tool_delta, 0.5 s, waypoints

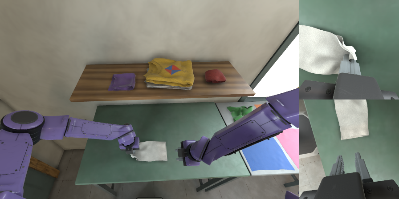R 143 643 223, -25 94 25, -3 -27 96, 28. L -94 740 280, 6 100 2, -100 6 -3, 4. Base. Head 0 48. Camera 754, 0 74 67, 100 0 0

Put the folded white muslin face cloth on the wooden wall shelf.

R500500500 L502486464499499500496 B500500500
